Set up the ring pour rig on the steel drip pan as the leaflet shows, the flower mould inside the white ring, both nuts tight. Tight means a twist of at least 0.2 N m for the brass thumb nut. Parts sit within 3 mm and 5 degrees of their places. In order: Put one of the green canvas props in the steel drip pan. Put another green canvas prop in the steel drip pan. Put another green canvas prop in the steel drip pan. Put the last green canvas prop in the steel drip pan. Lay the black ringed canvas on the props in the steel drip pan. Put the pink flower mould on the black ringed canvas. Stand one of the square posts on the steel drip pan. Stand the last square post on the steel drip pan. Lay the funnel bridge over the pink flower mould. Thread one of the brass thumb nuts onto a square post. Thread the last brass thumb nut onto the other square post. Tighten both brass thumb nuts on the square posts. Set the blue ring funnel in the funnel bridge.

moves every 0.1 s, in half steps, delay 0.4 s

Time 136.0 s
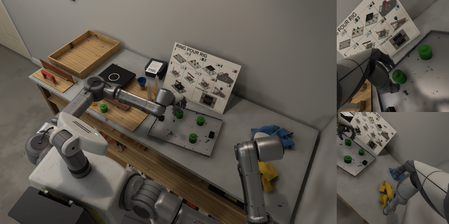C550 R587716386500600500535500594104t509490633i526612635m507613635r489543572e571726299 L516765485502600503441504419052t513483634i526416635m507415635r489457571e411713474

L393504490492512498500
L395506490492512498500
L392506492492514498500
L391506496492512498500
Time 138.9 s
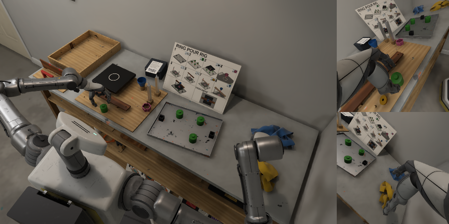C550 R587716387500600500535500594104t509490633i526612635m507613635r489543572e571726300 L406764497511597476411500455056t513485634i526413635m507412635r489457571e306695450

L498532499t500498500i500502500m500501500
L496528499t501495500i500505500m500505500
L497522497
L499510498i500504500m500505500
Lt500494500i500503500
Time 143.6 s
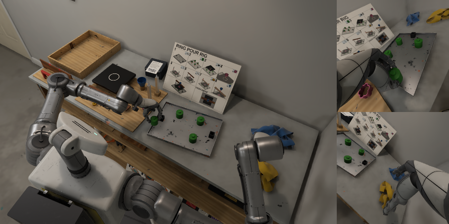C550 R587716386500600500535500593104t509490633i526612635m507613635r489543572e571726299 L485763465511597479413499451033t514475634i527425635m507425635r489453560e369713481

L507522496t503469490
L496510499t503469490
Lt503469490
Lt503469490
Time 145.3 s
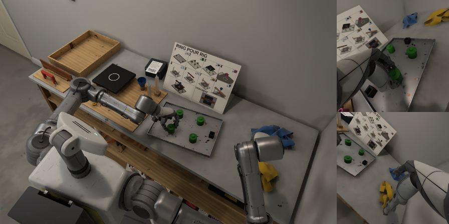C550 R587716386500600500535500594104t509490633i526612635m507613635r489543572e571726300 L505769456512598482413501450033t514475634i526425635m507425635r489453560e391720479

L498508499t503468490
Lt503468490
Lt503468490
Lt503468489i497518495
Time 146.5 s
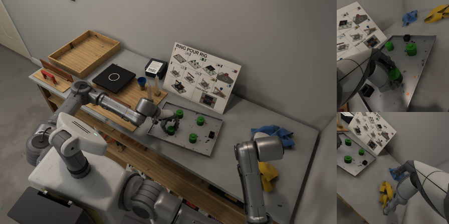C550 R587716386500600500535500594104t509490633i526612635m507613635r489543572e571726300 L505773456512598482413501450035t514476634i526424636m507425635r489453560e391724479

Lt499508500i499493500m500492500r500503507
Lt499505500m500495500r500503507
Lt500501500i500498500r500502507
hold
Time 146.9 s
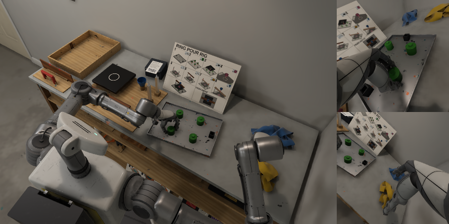C550 R587716386500600500535500594104t509490633i526612635m507613635r489543572e571726300 L505774456512598482413501450040t514478634i526421636m507422635r489453560e391725479

R496498501t501504501i500498501m500498500 L498494499r500500503
R486496513t501507501i500494501m500495500 L498478499e506480502
R479496521500502500500t502510500i500491500m500492500 L496466499r500500501e505468504
R485498516t502510500i500492499m500490500e506498514 L496474499
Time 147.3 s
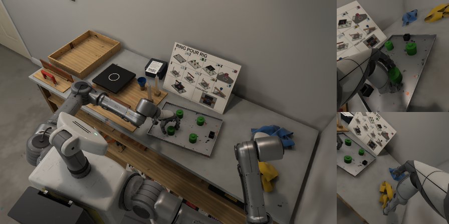C550 R587716386500600500535500594104t509490633i526612635m507613635r489543572e571726300 L505774456512598482413501450052t513484634i526415636m507415635r489456569e391725479

Rt502509500m500489500e507520525
Rt501504500i500499499m500495500e507528527 L499496498
R486500513t501503500i500496500m500495500e510524536 L489484503500498500500t500503500i500497500m500497500
R464502544501502502500t500502500i500497500m500499500e514502537 L471452514500496500500t499506500i500493500m500493500
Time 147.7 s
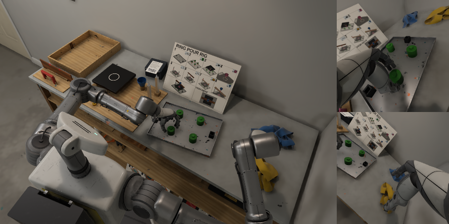C550 R584716390500600500536501593090t510499634i526603637m506606635r489543572e572724300 L505770457512598482413501450052t513483634i526415636m507415635r489456571e391721479

R444504571501504502500t500510501i500493501m500495500r500500498e516470532 L447440533500492500500t498509500i500490500m500490500
R434504583501504502500t500501500i500498500m500498500r500500499e516450530 L423452549500488500500t499508500i500492500m500492500
R434504585503506503500 L411470557499486502500m500495500
R436508586503506503500r500500501 L408476561498486501500
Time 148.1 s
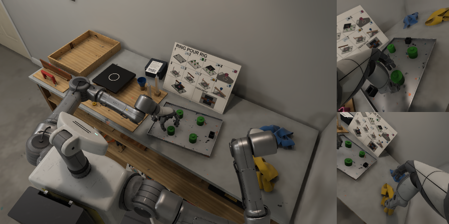C550 R583717392499600500537500593077t511505634i526599635m506598635r489543572e573729306 L504767457512598482414501449054t513484634i526414636m507414635r489456571e390719480

R439508582505504504500 L412478558499488502500t500501500
R445506574505504504500t500499500 L418482553499488502500
R450506567505504504500e503430540 L425482549499488502500
R450506565505504504500e513490577 L427482552499488502500
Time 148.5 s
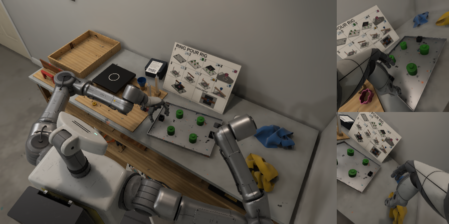C550 R569718411497600500540501592072t512508634i526596635m506595635r489543571e577718314 L487758468513598483419501441072t511493634i526405636m507405635r489456571e374712481

R447506570505504504500e521540606 L426482554500488500500
R440508578505504504500 L424482561500488500500
R433506581503504503500 L418482568499488502500e430472476
R429506579503504503500 L417478572499488502500e439466474
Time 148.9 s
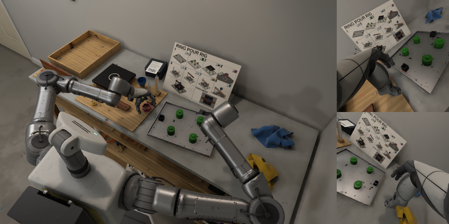C550 R558720426496600501543501590073t511506634i526596635m506595635r489543571e578699321 L470754480514598484425500434073t511494634i526405636m507404635r489456571e356708479

R428506577503504503500 L418478574500488500500
R426508576503506503500 L422480577500486500500
R426508576503506503500 L423480580499486502500
R425510574501504502500e466496603 L427480581499488502500e484492489
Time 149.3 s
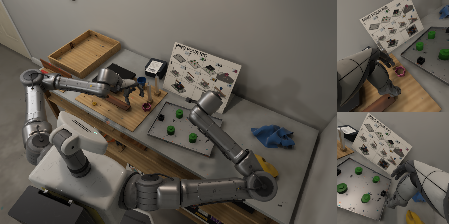C550 R545722444493600503546501589073t511506634i526596635m506595635r489543571e581708347 L454750494515598485431500428073t511494634i526405636m507404635r489456571e340703474

R425508572501504502500e462488595 L429480581502488501500e479486486
R424506570504506501500e456494594 L429480581502488501500e481484486
R420508568505506504500e455484585 L431480582502488501500e492492493
R420508568505504504500e452484580 L432480583500486500500e497494497
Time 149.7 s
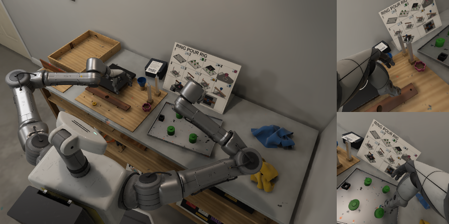C550 R529725461490599505550501587073t511506634i526596635m506595635r489543571e576714373 L437746512516598486438499421073t511494634i526405636m507404635r489456571e329698468

R421508565503504503500e445496582 L432482584500486500500
R420510562503506505500 L435482581501488502500
R418508562503506505500 L439482576501490502500
R418508562503504503500 L449484560502490501500
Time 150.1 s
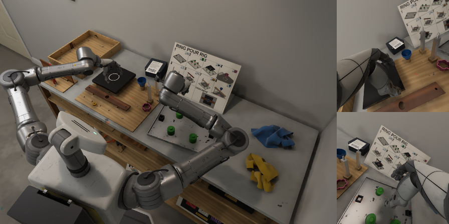C550 R512726477489599506553501585073t511506634i526596635m506595635r489543571e567710394 L422742530517598487445499416073t511494634i526405636m507404635r489456571e324695465

R416508559505504504500 L466490540502492501500
R417508557505506504500 L482494520
R419510558503506505500e421498556
R418508560503506505500
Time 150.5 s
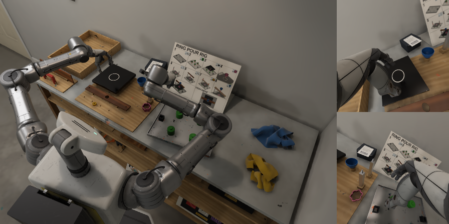C550 R493728491487599507557501582073t511506634i526596635m506595635r489543571e553709411 L407739548518598488453498412073t511494634i526405636m507404635r489456571e325695466

R418508560503504503500 L503498497
R423512557505504504500
R429520552505504504500
R450526538503504503500
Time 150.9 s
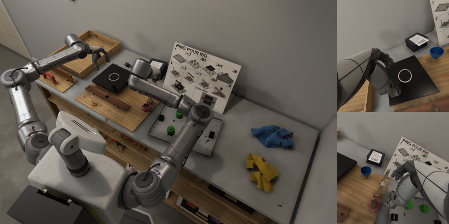C550 R474731505485598509560502580073t511506634i526596635m506595635r489543571e536709425 L404738552518598489455498411073t511494634i526405636m507404635r489456571e326695466

R477528516 L501496496
R497522503e496510501
R502510499
hold
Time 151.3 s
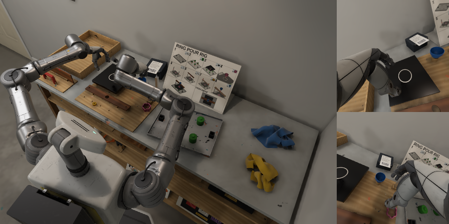C550 R457734517484598511562502578073t511506634i526596635m506595635r489543571e517709434 L404739552518598489455499411073t511494634i526405636m507404635r489456571e326695466

hold
hold
hold
hold
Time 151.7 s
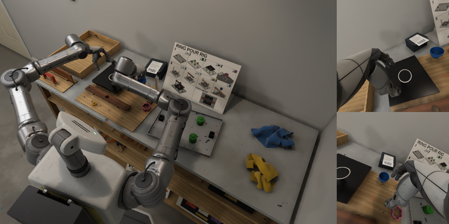C550 R455738519483598511563501578073t511506634i526596635m506595635r489543571e514711435 L404738552518598489455499411073t511494634i526405636m507404635r489456571e326695466

R503498497
hold
R504496495 L504498495
L506496495
R504498495
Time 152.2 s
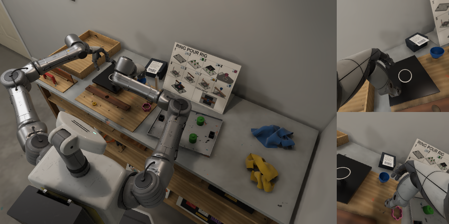C550 R455738519483598512563501578073t511506634i526596635m506595635r489543571e514711435 L403738552518598489455499411073t511494634i526405636m507404635r489456571e326695466

hold
R501498496 L501498496
hold
B502506500
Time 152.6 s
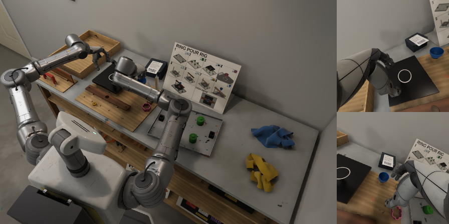C550 R456738519483598512563501578073t511506634i526596635m506595635r489543571e514711435 L404738552518598489455499411073t511494634i526405636m507404635r489456571e326695466

B505519500
B508533499
R491502504500500500500 B509542499
B510545499
B509540499
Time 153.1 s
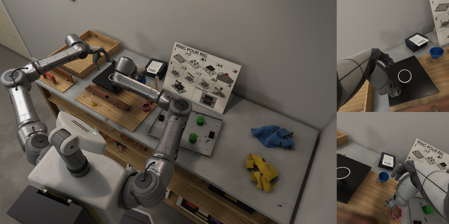C550 R456738519483598512563501578073t511506634i526596635m506595635r489543571e514711436 L404738552518598489455499411073t511494634i526405636m507404635r489456571e325695467

R506494493 B507528499
B503513499
hold
hold
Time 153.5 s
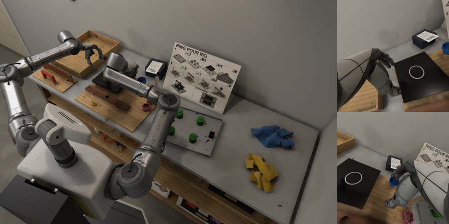C550 R441739529483598512563502578073t511506634i526596635m506595635r489543571e500711445 L389739563518598489455498411073t511494634i526405636m507404635r489456571e311695477

hold
hold
hold
hold
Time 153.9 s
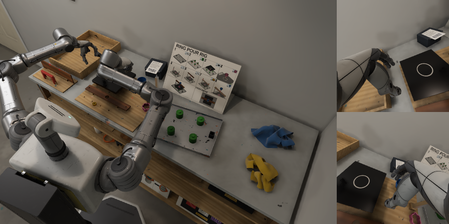C550 R436738533483598512563502578073t511506634i526596635m506595635r489543571e495711449 L384738567518598489455499411073t511494634i526405636m507404635r489456571e305695481

hold
R503510497 L504508495
R500526500 L501526496
R500548500 L501550498
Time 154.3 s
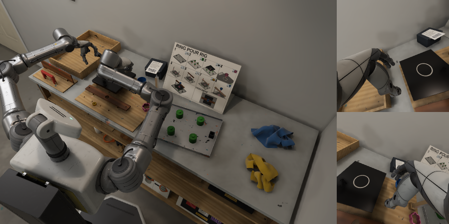C550 R435738533483598512563502578073t511506634i526596635m506595635r489543571e494711449 L383739567518598489455498411073t511494634i526405636m507404635r489456571e305695481

R501566498 L501568498
R501574496 L501572496
R501570496e499536498 L501566496
R501550496e499524498 L501550496
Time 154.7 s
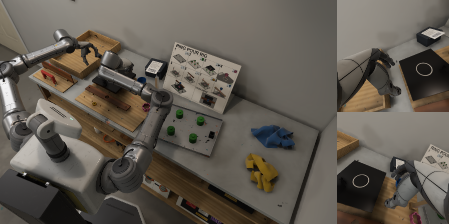C550 R436741533483598512563501578073t511506634i526596635m506595635r489543571e494713449 L384741566518598489455499411073t511494634i526405636m507404635r489456571e305696481

R501530496 L501532496
R501514496 L501514496
L501502496
hold
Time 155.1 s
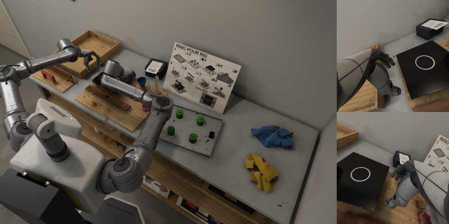C550 R435756533483598512563502578073t511506634i526596635m506595635r489543571e494721448 L384756566518598489455498411073t511494634i526405636m507404635r489456571e305703482

hold
hold
hold
hold
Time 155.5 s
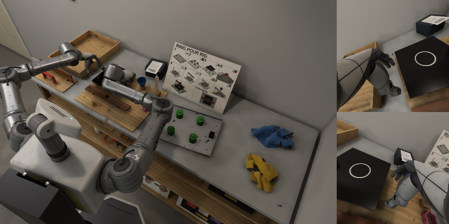C550 R435761533483598512563502578073t511506634i526596635m506595635r489543571e495724447 L384761566518598489455499411073t511494634i526405636m507404635r489456571e304705482

R499496498 L501498498
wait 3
R500516500 L501512496
R498532501 L504530495
R495540503 L506540495
R496538501 L508536494
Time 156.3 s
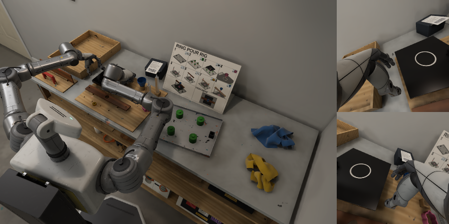C550 R435760533483598512563502578073t511506634i526596635m506595635r489543571e494724447 L384761567518598489455499411073t511494634i526405636m507404635r489456571e304705482

R491526502 L511522491e509508505
R488508505 L514504487
R488498505 L514496487
R489496503 L512498489
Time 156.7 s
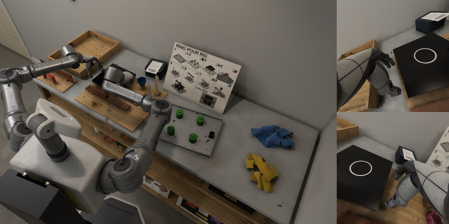C550 R434766534483598512563502578073t511506634i526596635m506595635r489543571e493727447 L385767566518598489455498411073t511494634i526405636m507404635r489456571e305708482

Ri502499500
L508498494
Li503501500
Ri504499501
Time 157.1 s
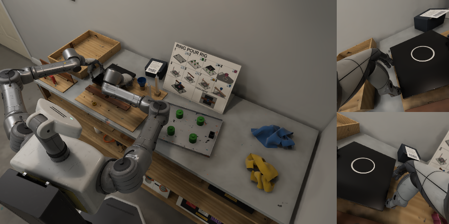C550 R432770535483598512563502577073t511506634i524596635m506595635r489543571e490729448 L387770565518598489455499411073t511494634i524404636m507404635r489456571e305709482

R494494500 L508496494i504501500
R494482500 L509484492
R494466498i505499500 L509466492i505501500
R497444497e498464508 L511444491t500501500
R500426494 L514426487
R505412489i505498500 L519412478500502500500i505502500
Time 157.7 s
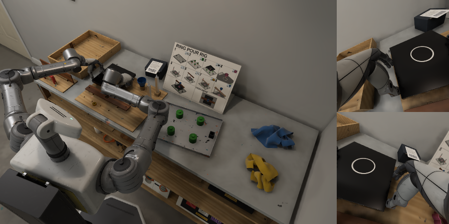C550 R432770536483598512564502577074t511506634i524596636m506595635r489543571e490729448 L387770565518598490456499410073t511494634i523404635m507404635r489456571e305709482

R511408482500494500500t500501500 L525406470500500500500i505502500
R524408474500492500500 L534408460501498498500i506502500
R533416464499490502500e546462484 L544416448499498498500
R544428455499488502500i505498500e559466477 L552428434498496499500
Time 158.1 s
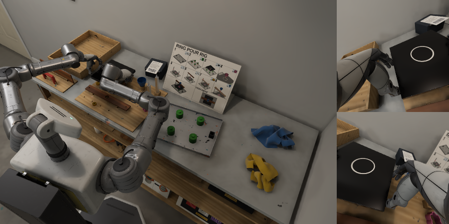C550 R433760535483598512564501577074t511506634i525596635m506595635r489543571e491723449 L387760564518598490456499410073t511494634i524404635m507404635r489456571e305704482

R552440448500486500500 L561440426500494500500i506502500
R560452442500486500500 L568452417500494500500
R563466439499484502500 L569464414498494499500e523482509
R564474437499484502500 L572474410499494498500e530486513
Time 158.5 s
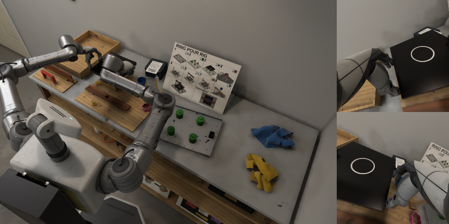C550 R439742530483598512562501579073t511506634i525596635m506595635r489543571e498714447 L392741558519598491460499408074t511494634i525404635m507404635r489456571e304697480

R566480436499484502500 L574480409499494498500i505502501e535488516
R566480436500482500500 L574482409498494499500
R564484437498482499500e568496438 L574482409498494499500
R564484437498484501500e567492434 L574482409498494499500
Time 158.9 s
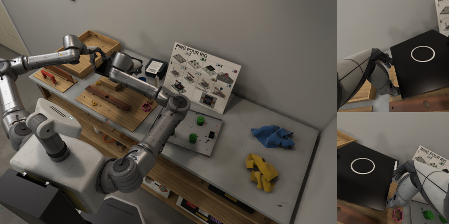C550 R453732519482598511555501583073t511506634i525596635m506595635r489543571e515711439 L404731543519598492468499405074t511494634i526404635m507404635r489456571e306691481

R564482437499484502500 L575482407498492499500
R564482435499482502500i506498501 L575482407500492500500
R564482437499482502500 L574482409501494498500t500499500e583474522
R562484437500482500500i506497501 L574484409498494499500
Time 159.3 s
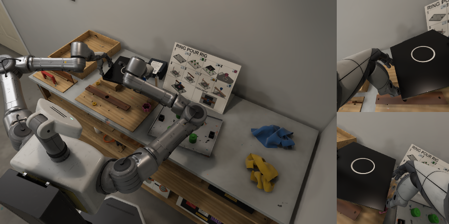C550 R468728505482598509548501588073t511506634i525596635m506595635r489543571e531711426 L417728525520598494476499403074t511494634i525405636m507404635r489456571e313688484

R560486438500482500500 L571484412498494499500
R548498447499484502500 L562496422500496500500i506502500
R536510461499488502500 L551508440501498498500
R515518475500490500500i506497500 L531518463499500498500
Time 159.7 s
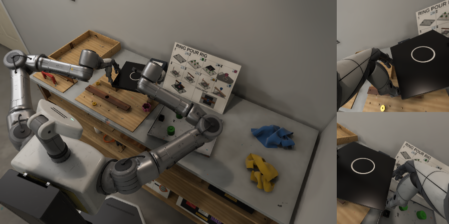C550 R484725492480598507540501592073t511507634i525596636m506595635r489543571e545710408 L432725507520598496485499401074t511494634i525404636m507404635r489456571e328684488

R496520491 L516522482
R488512499i506497499
R486504498t500499499 L504504495
Rt500499500 L506498493
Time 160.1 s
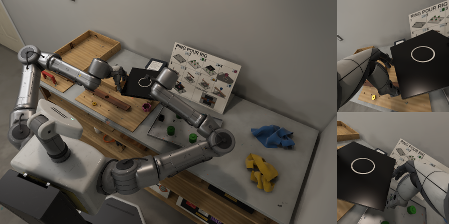C550 R497725481480598506533501594073t511507634i525596636m506595635r489543571e553710391 L444724492520598498493499400073t511494634i525404636m507404635r489456571e345680491

Ri506496500 Li506502499
R488498499
hold
hold
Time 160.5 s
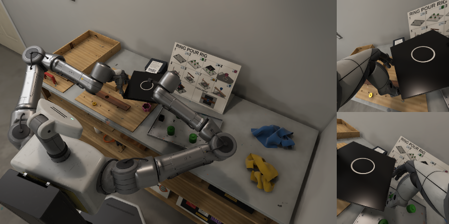C550 R499728480480598506532501595073t511506634i525596635m506595635r489543571e554711389 L445728491520598497494499400073t511494634i526404636m507404635r489456571e347682492

hold
Ri507497501 Li506503501 B500498498
Rt500501500 B500496496
B501495494
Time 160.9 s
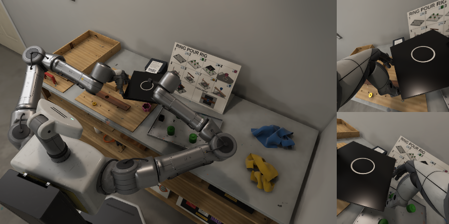C550 R499728480480598506532501595073t511506634i525596635m506595635r489543571e554711389 L445728490520598497493499400074t511494634i526404635m507404635r489456571e347682492

R490498497499494502500 B501494492
B501492491
Ri506496500 B501491491
B501490490
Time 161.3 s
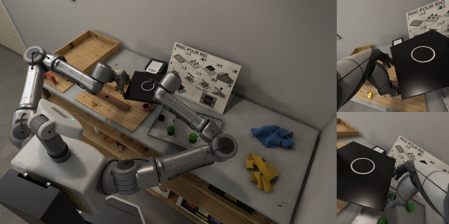C550 R501728479481598506533501594073t511506634i525596636m506595635r489543571e555711387 L447728490520598497493499400073t511494634i526404635m507404635r489456571e349682492

B501490488
B501490488
B500490489
R485500500 B500490489
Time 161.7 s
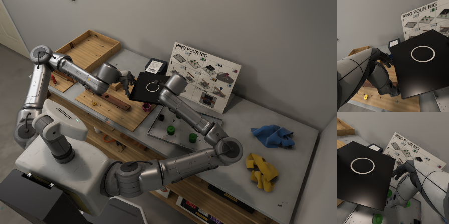C550 R508728475480598506535501594073t511506634i526596636m506595635r489543571e559711383 L454728488520598497490499400073t511494634i526405635m507404635r489456571e355682492

B501491489
Lt500499501i506502501 B501492490
B501493492
B501494493
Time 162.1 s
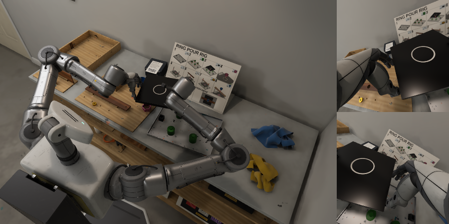C550 R516728470480598507539501592073t511506634i526595635m506595635r489543571e564711376 L463728484520598496487499401073t511494634i526405635m507404635r489456571e364682492

Lt500501500i504500500 B500495495
Lt500494500i501502500m500504500r500500499 B500496496
Rt500499500 Lt500485499i500506500m500508499r500500497
Lt501476498i500511500m500512499 B501494493
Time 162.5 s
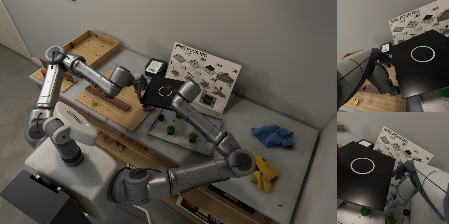C550 R522728466481598507541501591073t511506634i526596635m506595635r489543571e568711370 L470728482520598495484499401073t511494635i525405636m507404635r489456571e372682492

Lt501479498m500508499r500500497 B501483480
Lt499492499i503505500m500501500r500500497 B502471467
Lt498504500i503500500m500495501r500500497 B502466463
Lt497509501i503498500m500494501r500500497 B502473471
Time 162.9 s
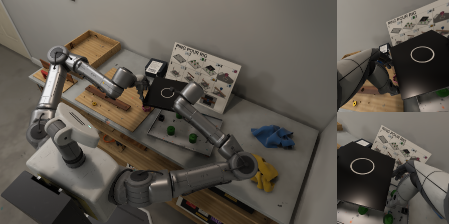C550 R525728464481598507542501591073t511506634i526596635m506595635r489543571e570711368 L473727480520598495482499402064t512488634i523407636m507410635r489456569e375682492

Rt500501500i505498500 Lt498510501i504497500m500495501r500499497 B501487486
Lt498510500i504496500m500496500
Lt498508500i504496500m500497500r500499500
R482496505i504498501 Lt499507500i504496500m500497500r500500502
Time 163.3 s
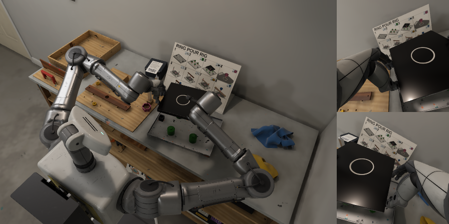C550 R547728448481598509550502587073t511505634i527594635m506595635r489543571e580711350 L496728469519598493473499404050t514477634i522411636m507412635r489456565e396682491

Lr500500503
Lt499505500r500501503
Ri504498500 Li504497500r500501503
Lm500499500
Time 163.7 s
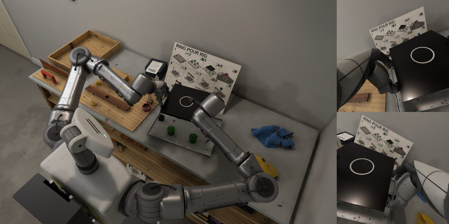C550 R546727447482598509551501586073t511506634i527595635m506595635r489543571e583711346 L496728469520598493472498404062t512486634i522409636m507407635r489455564e402682490

Lr500500502
Ri503498500
R490502499 L506500493r500500502
R490516499 L506512493500504500500t499504499
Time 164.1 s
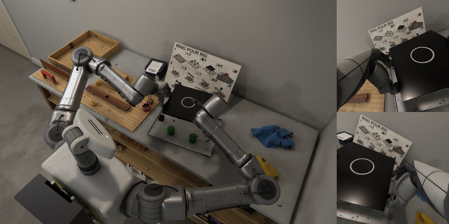C550 R549728446481598509551501586073t511506634i526596636m506595635r489543571e583711345 L499728467519598493471499404066t512489635i522408636m507406635r489456567e403682490

R490532499499498502500i504498499 L505530497
R487552501499500502500 L504550499498506499500i504497500
R487568501499500502500 L504568499
R487580501 L505578497500504500500
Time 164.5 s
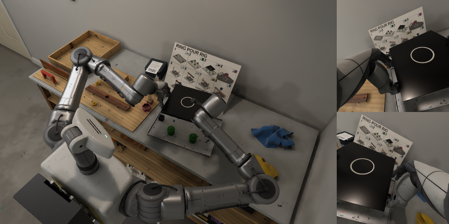C550 R548728446482598509551501586073t511506634i526596636m506595635r489543571e583711345 L498728467519598493471499404066t512489635i522408636m507405635r489456569e403682490

R489584501 L504582495
R489578501i503498501 L504578495e509550505
R487568501 L504568495
R487550501 L502548494
